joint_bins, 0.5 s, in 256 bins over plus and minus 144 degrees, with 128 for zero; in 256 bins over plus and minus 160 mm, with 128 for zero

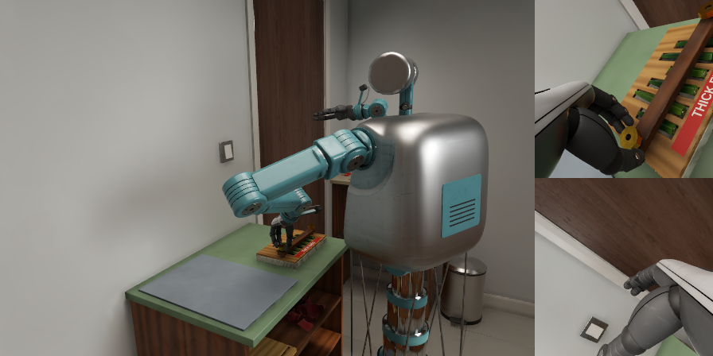R joints 50 0 -17 135 21 -95 111, 463 -28 507, 37 93 -3, 90 -37 -23, 96, tips 15 -12 123, 21 106 124, 4 106 125. L joints 36 75 -77 142 8 -70 87, 314 272 74, 1 0 -100, -100 -7 -1, 32, tips 15 -23 124, 24 -71 125, 7 -71 125. Torso joints 418. Base. Camera -719 957 615, 83 -51 -23, -53 -85 -4

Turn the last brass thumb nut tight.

128 128 128 128 128 128 128 255 128 128 128 128 128 128 128 128 128 128 128 128 128 129 130 127 65 128 127 128 127 131 128 127 133 128 128 128 128 128
